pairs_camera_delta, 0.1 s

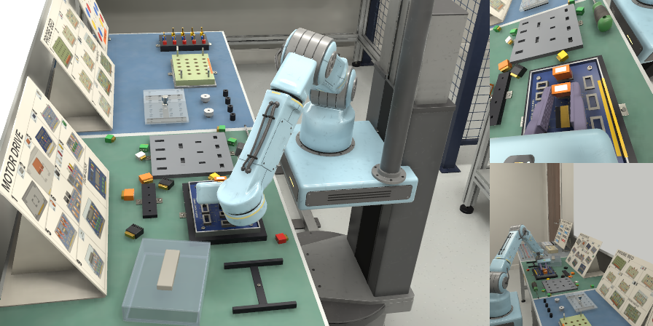R -36 55 1389, -16 -9 98, 99 -5 16, 27. Base. Camera 852, 4 -84 -54

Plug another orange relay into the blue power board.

position x=+0 y=+7 z=+5 rotation rx=-0.2 ry=+0.2 rz=-0.4 grip=-27 | base forward=+0 left=+0 turn_left=+0.0
